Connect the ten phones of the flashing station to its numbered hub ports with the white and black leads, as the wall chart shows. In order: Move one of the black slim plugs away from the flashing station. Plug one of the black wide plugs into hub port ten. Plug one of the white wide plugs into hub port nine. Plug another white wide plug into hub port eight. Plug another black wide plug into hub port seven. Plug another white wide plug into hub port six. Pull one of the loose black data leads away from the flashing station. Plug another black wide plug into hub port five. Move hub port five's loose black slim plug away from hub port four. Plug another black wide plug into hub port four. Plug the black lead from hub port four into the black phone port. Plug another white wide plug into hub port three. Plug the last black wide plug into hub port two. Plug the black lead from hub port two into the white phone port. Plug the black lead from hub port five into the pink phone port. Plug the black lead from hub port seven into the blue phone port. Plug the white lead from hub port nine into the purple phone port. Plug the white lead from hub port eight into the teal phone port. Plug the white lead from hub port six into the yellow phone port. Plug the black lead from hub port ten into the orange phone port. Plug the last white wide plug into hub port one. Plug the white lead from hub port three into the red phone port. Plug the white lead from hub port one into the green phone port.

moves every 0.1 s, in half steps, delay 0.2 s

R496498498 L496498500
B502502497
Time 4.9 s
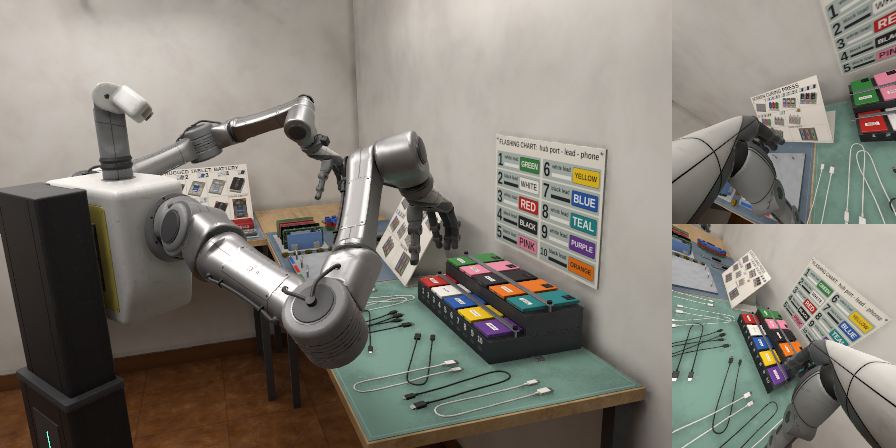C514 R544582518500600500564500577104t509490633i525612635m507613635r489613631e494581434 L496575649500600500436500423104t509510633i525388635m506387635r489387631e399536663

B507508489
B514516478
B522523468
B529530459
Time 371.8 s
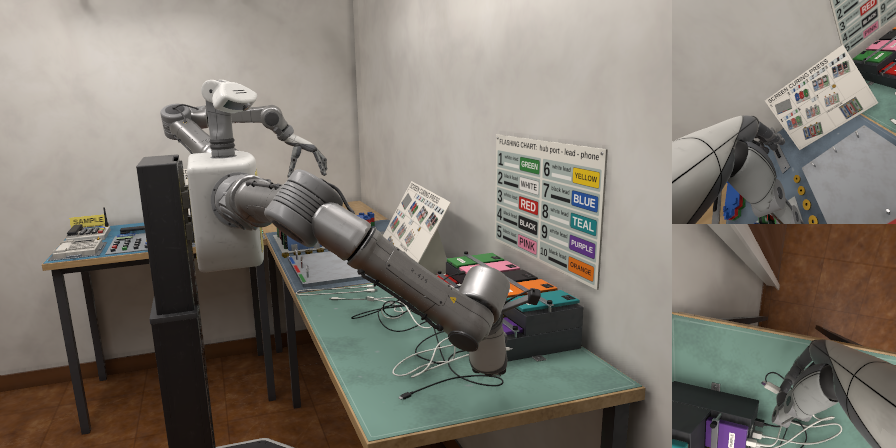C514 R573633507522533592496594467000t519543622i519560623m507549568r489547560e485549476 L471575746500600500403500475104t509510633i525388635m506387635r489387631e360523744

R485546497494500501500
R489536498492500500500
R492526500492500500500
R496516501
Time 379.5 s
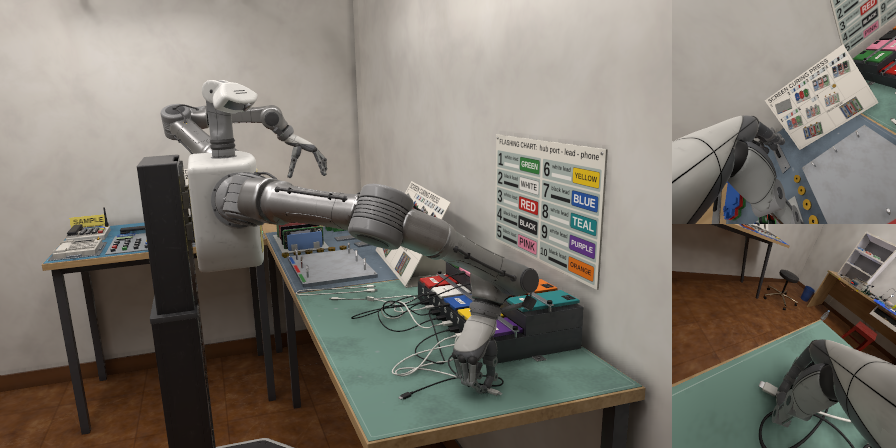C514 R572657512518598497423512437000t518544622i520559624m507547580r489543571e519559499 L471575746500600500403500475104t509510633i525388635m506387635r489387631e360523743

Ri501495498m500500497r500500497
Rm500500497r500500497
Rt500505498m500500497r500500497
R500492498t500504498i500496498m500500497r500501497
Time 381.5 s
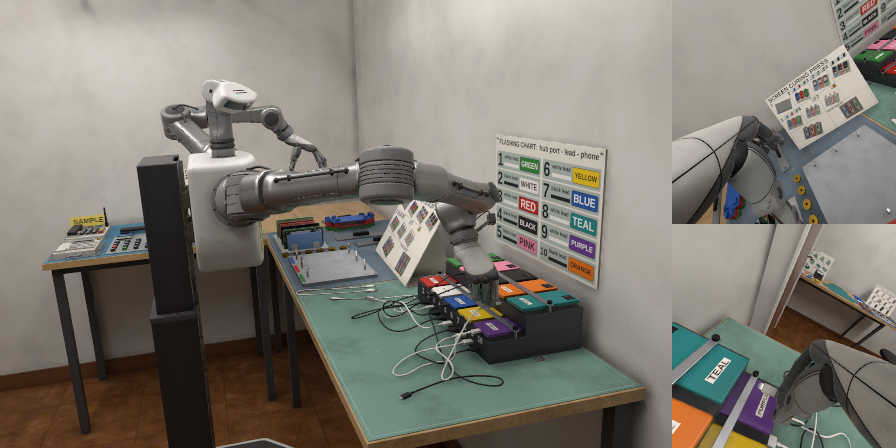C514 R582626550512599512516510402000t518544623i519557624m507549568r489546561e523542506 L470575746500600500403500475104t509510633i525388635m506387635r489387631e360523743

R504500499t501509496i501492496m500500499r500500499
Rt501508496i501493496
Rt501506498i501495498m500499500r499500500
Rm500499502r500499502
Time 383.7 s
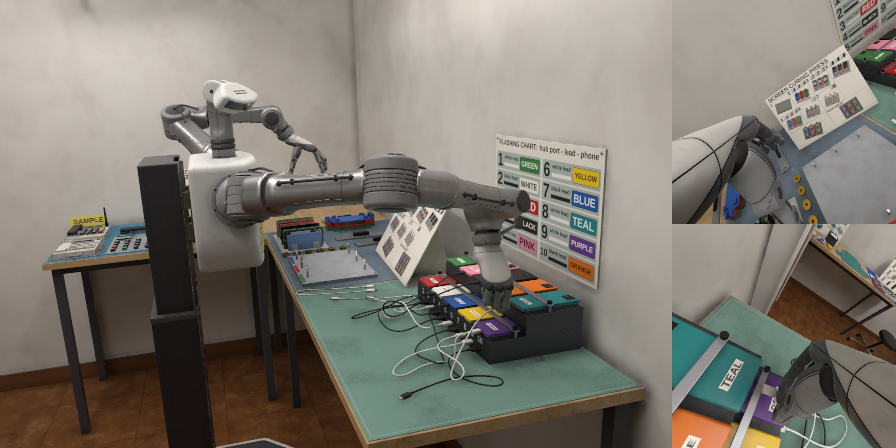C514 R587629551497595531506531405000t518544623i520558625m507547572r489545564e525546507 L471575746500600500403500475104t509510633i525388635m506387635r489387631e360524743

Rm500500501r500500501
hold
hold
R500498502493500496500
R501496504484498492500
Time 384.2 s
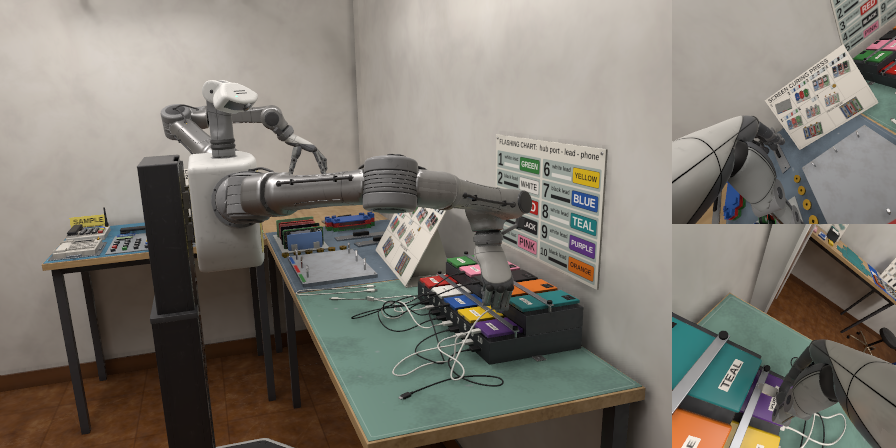C514 R587629551496595531506532405000t518544623i519557624m507548572r489545564e524546507 L471575746500600500403500475104t509510633i525388635m506387635r489387631e360524743

R501496506479498491500
R499496506480498492500
R499498506480498492500
R501498504481498490500
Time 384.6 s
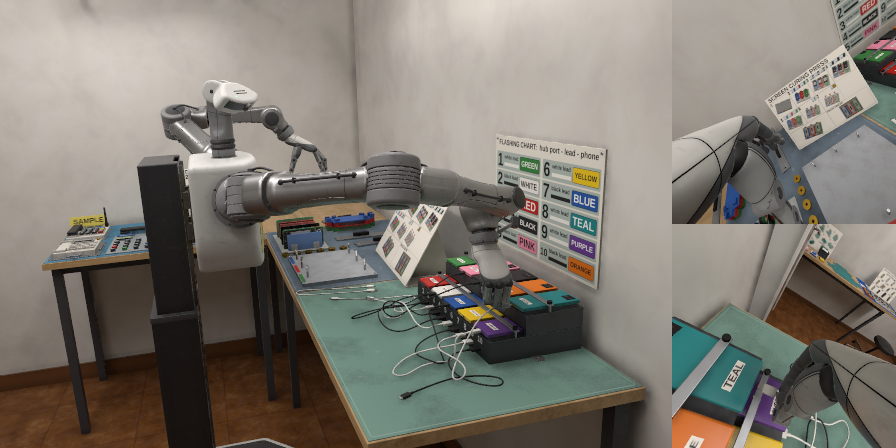C514 R588629552501598520508520402000t518544623i519557624m507548572r489545564e526545510 L471575746500600500403500475104t509510633i525388635m506387635r489387631e360524743

R502498501488498495500
R504498501
R506498501
R506500501
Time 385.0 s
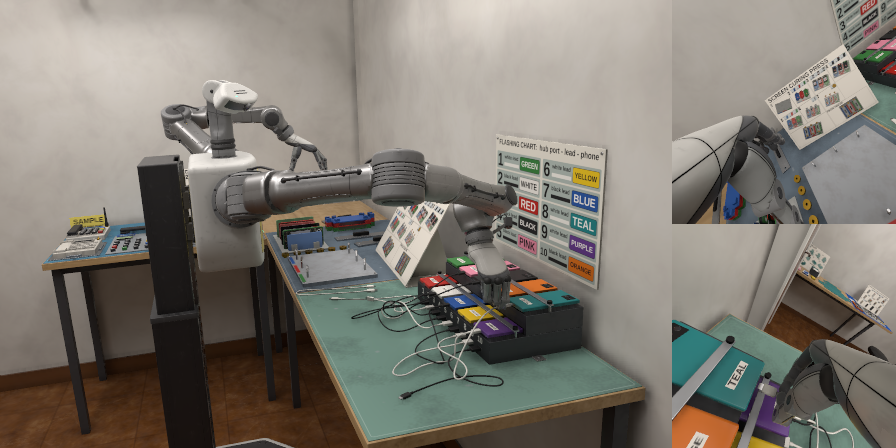C514 R589629552506599510510509401000t518544623i519557624m507548572r489545564e529544514 L471575746500600500403500475104t509510633i525388635m506387635r489387631e360524743

R507500503
R509498502500500498500t501507497
Rt501508497i501493496m500500499r500500499
R506498501t501509497i502492496m500500498r500500498
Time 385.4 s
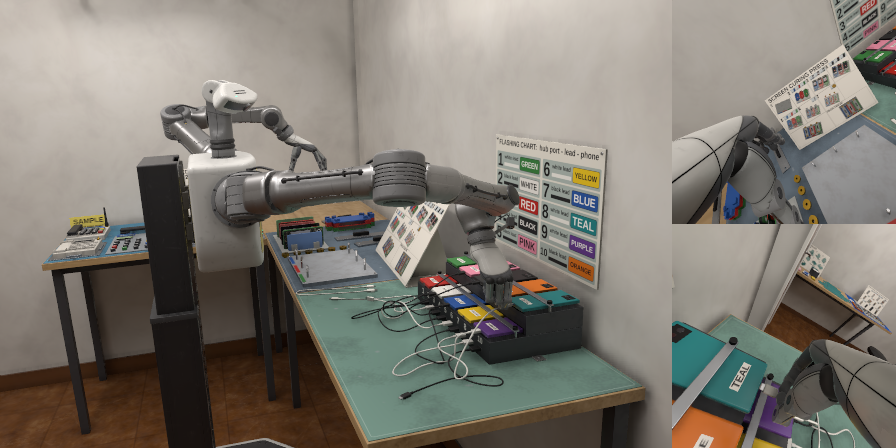C514 R590629553506599510510509401000t518544623i519558625m507548572r489545564e530545515 L470575746500600500403500475104t509510633i525388635m506387635r489387631e360524743

Rt501510496i502491495m500501497r500501497
Rt501510496i502490495
Rt501511495r500501498
Rt502511495m500500499
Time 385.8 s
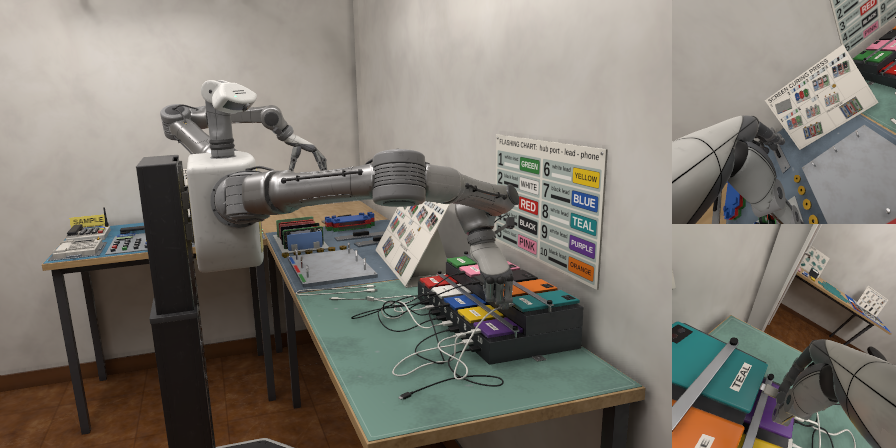C514 R590629553506599509510509401000t518544623i520558625m507548570r489546562e530545516 L470575746500600500403500475104t509510633i525388635m506387635r489387631e360524744

Rt501511495i502490494
hold
R504498499
R498498499
R491498498
R489498496
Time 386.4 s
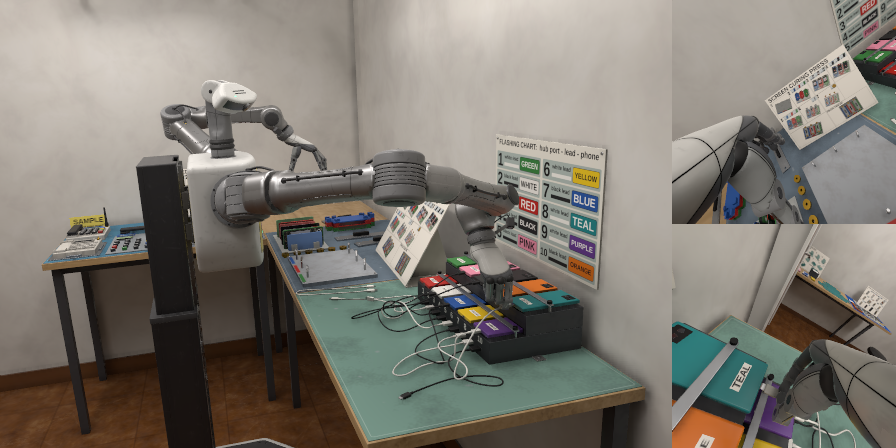C514 R590629552506599509510509401000t519544623i520558625m507549568r489547560e530545515 L470575746500600500403500475104t509510633i525388635m506387635r489387631e360524744

R486496495t501508497i501492496
Rt501506498i501494497m500500501r500499501
R496498499t500504499m500499503r500499503
Rt500504498m500499504r500499503
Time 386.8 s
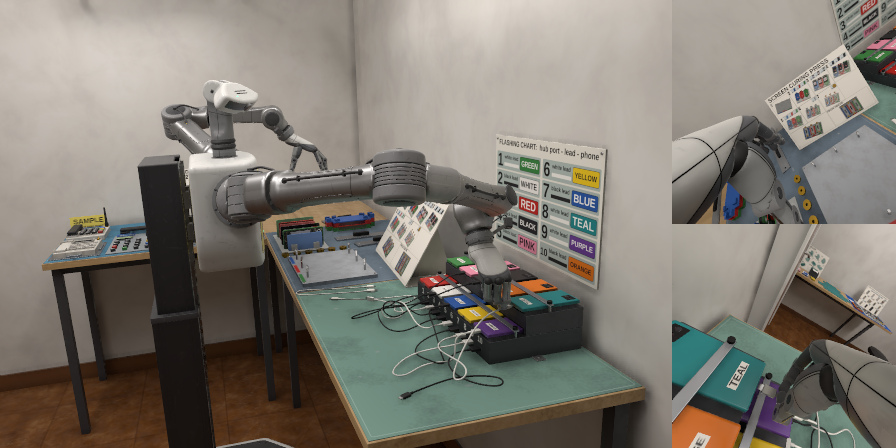C514 R589629552506599509510509401000t519546623i520557624m507548568r489547560e529544514 L471575746500600500403500475104t509510633i525388635m506387635r489387631e360524743

Rm500499504r500499503
Rt500505498i500494497r500499502
Rt501507497i501492496m500500501r500500501
Rt501508497m500501498r500501499
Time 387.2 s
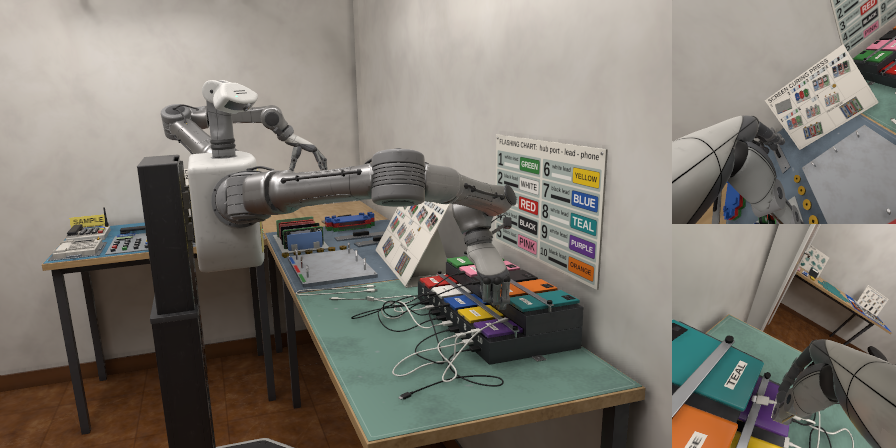C514 R589629552506599510510509401000t519545623i520557625m507547572r489545563e529544514 L471575746500600500403500475104t509510633i525388635m506387635r489387631e360524743

Rt501506498i501494497m500500497r500501497
Rt500503499i500497498m500500499r500500499
Rt500502499m500500502r500499502
Ri501498498m500500504r500499503
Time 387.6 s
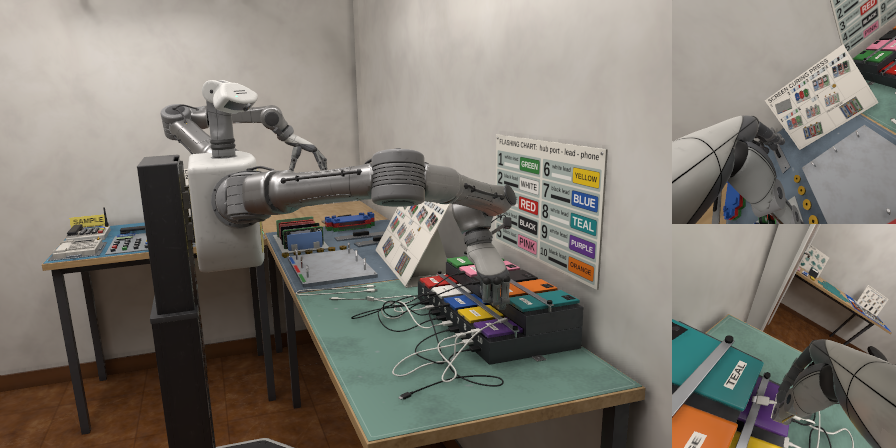C514 R588629552506599510510509401000t519546623i520557624m507548571r489546563e529544514 L471575746500600500403500475104t509510633i525388635m506387635r489387631e360524743

Ri501497498r500499503
Rr500500501
hold
hold
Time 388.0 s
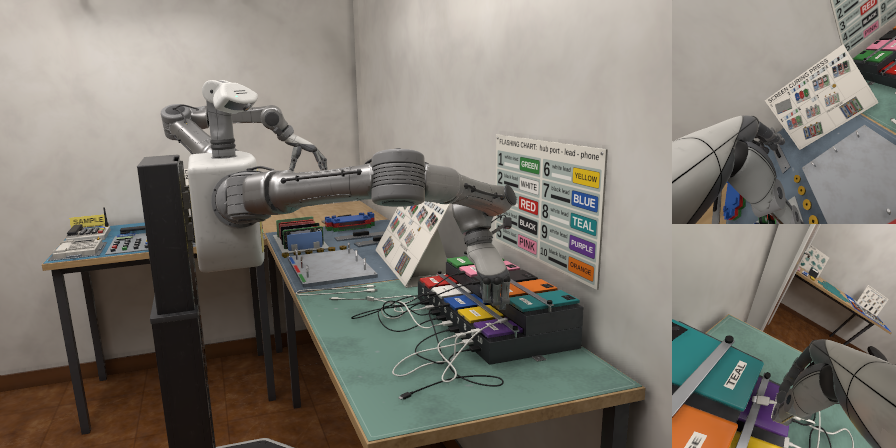C514 R588629552506599510510509401000t519545623i520558624m507547574r489545565e529544514 L471575746500600500403500475104t509510633i525388635m506387635r489387631e360524743

Rm500500499
R498500499500498500500
R498504499500494498500t500498499i500501499m500500501r500499501
R498508499497488497500t499492500i499507500m500499504r500499504
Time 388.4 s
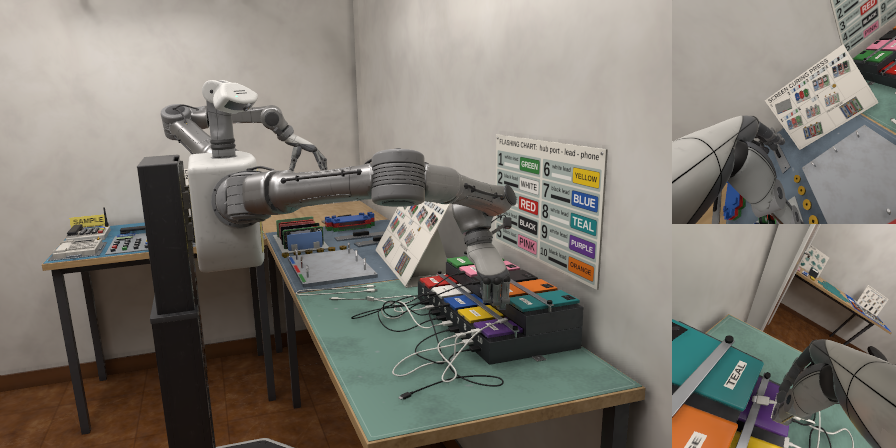C514 R588629552506599510510509401000t519545623i520558624m507547574r489545566e529544514 L471575746500600500403500475104t509510633i525388635m506387635r489387631e360524743

R496510499497484497500t498488500i498511500m500500506r500499505
R495512497499482494500m500500505r500500504
R495512497499480494500t499495500
R496512499499482494500r500500501
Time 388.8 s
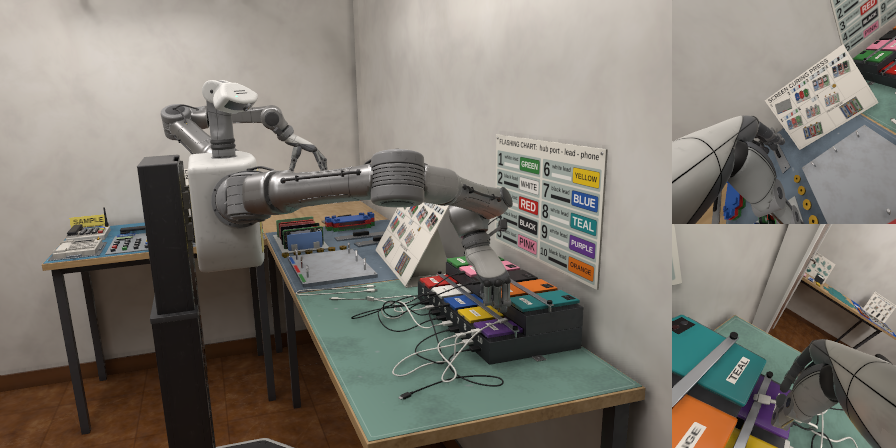C514 R588630552507599509518507402001t518538622i519564624m507547577r489544569e528545513 L471575746500600500403500475104t509510633i525388635m506387635r489387631e360524743

R498514499499482494500
R498516499499484494500
R498518499499490496500
R498518499500494498500t500501500
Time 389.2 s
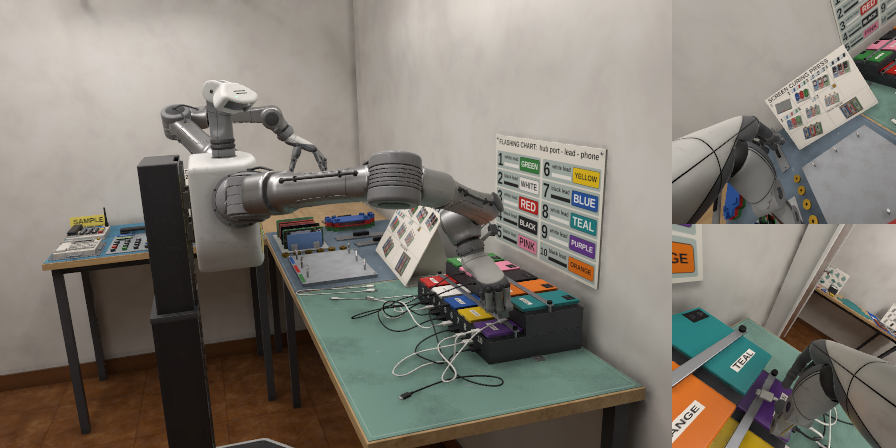C514 R588634552510599509532505406008t517533622i518569624m507547580r489544571e527545511 L471575746500600500403500475104t509510633i525388635m506387635r489387631e360524743

R498518499
R498516499
hold
hold
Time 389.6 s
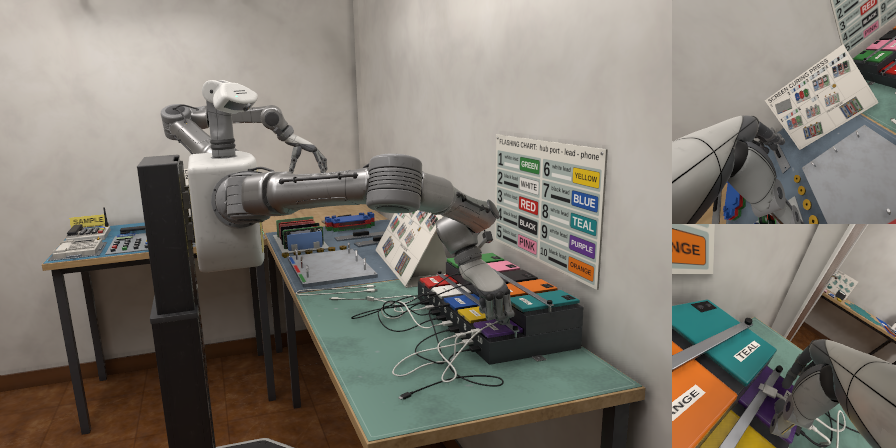C514 R588637552511599509538504407008t517534622i518569624m507547580r489544571e527547510 L471575746500600500403500475104t509510633i525388635m506387635r489387631e360524743

hold
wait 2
R500500500t500502500
Rt501505500i501497500
R500498500t501505500
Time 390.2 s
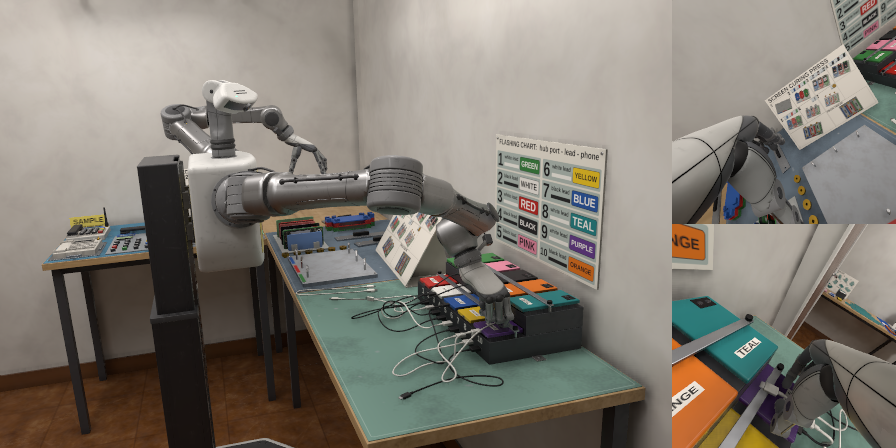C514 R588639552511599509538504407008t517534622i518569624m507547580r489544571e527547510 L471575746500600500403500475104t509510633i525388635m506387635r489387631e360524743

Rt501505500
Rt501505500i500497500
Rt501505500i500497500
R498490500t501505500i500497500
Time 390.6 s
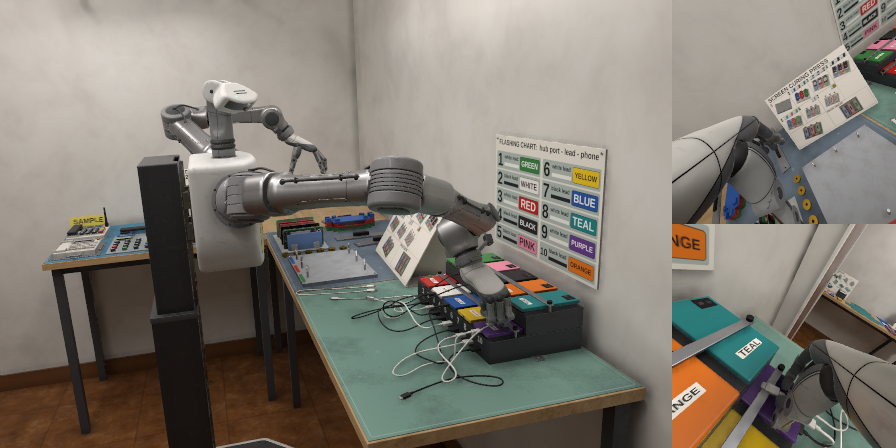C514 R588639552511599509537504407000t518540622i519566624m507547580r489544571e527547510 L471575746500600500403500475104t509510633i525388635m506387635r489387631e360524743

R498482500500502500500i500497500e501488504
R498480499503510503500i500496500e501488504
R495482497507518504500t500501500i500496500
R495482497510522506500i500496500
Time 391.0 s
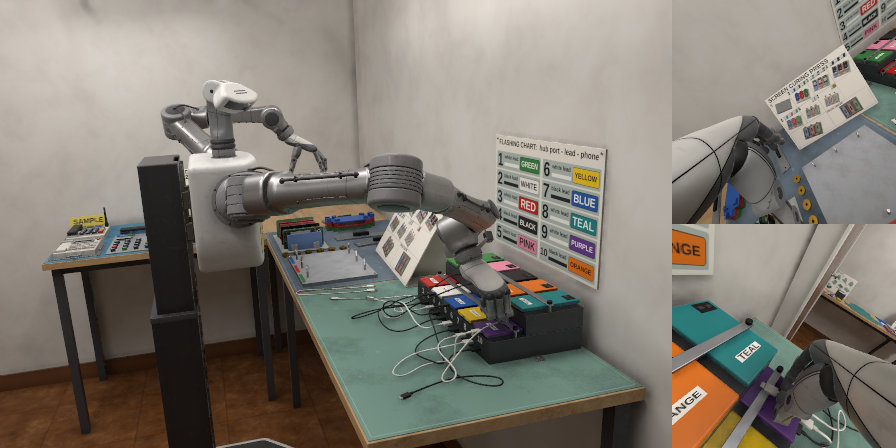C514 R588637552511599509536504407000t519545622i519563624m507547580r489544571e527546511 L471575746500600500403500475104t509510633i525388635m506387635r489387631e360523743

R497478497510524506500i501495500
R498474499507518504500t501504499i501497498
R500474498503510503500t501507497i501494496m500500497r500500497
R500482498t501509496i501492495
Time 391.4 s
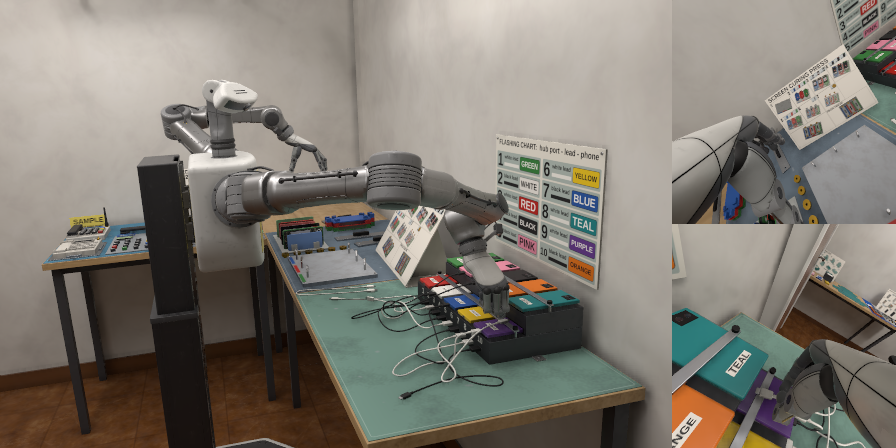C514 R588633552509599513522511403000t519545623i519559625m507547580r489544571e527545510 L471575746500600500403500475104t509510633i525388635m506387635r489387631e360523743

Rt501505498i501495498m500500496r500500497
Rt500502499i500498499m500500497r500500497
Rm500500497r500500497
Ri500498499m500500497r500501497
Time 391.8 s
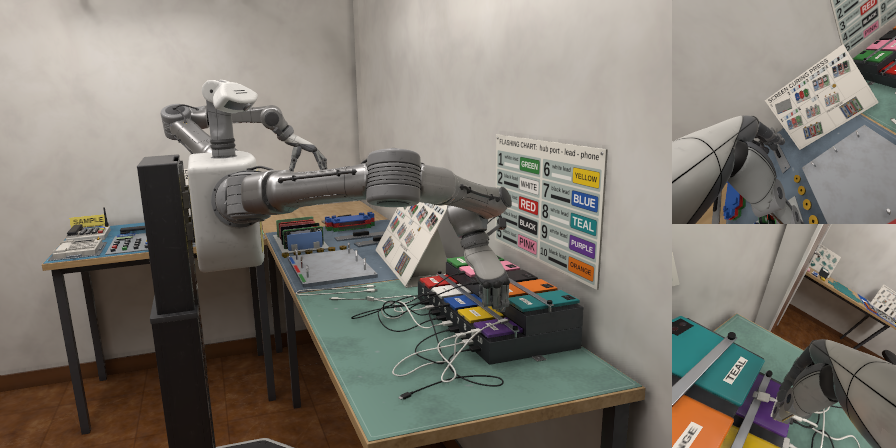C514 R588630552508599514518512402000t519547622i519558624m507547576r489544568e526544510 L471575746500600500403500475104t509510633i525388635m506387635r489387631e360523743

hold
hold
R498504500498494499500t500500499i500499499m500500501r500500501
R500510500495488497500t499495500i500503500m500500502r500499503
R500514498493486496500t498489500i499508500r500499506
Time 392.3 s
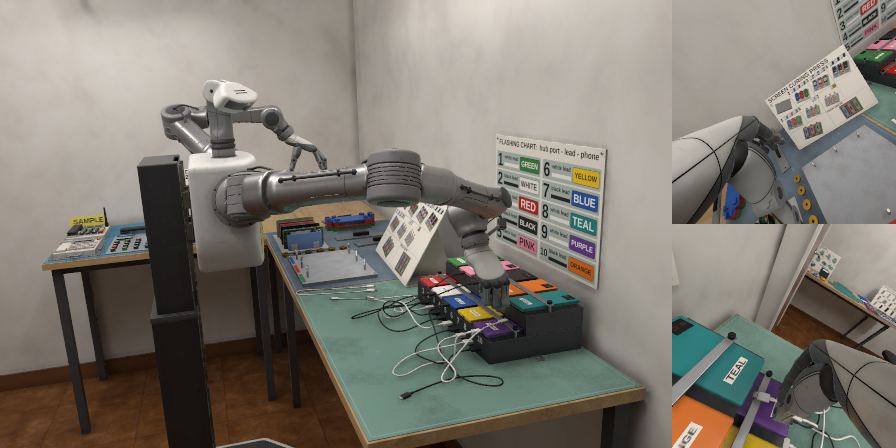C514 R588630552508599514518512402000t519546622i519559624m507547573r489545565e526544510 L471575746500600500403500475104t509510633i525388635m506387635r489387631e360523743

R498516499492484494500t498489500i499509500m499500502
R498518499492484494500m499500502
R498520499493486496500m500500502
R500522500495490497500m500500502r500500501
